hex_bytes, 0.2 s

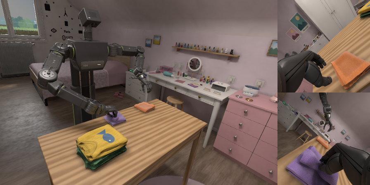R -133 547 891, 31 91 27, 68 -41 61, 4, tips 10 29 105, 16 46 107, 3 46 107, -10 40 103, -23 40 92. L 102 465 1181, 16 97 -18, -64 24 73, 35, tips 13 -15 104, 17 -63 105, 3 -63 105, -10 -63 102, -23 -64 91. Base. Camera 1387, 3 37 93, 100 -8 0

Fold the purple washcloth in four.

8027FA8037F67FC7FEFFF80080080080080080080080080080080080080080080080080080080080080091A800800800800800800800800800800800800800800800800800800
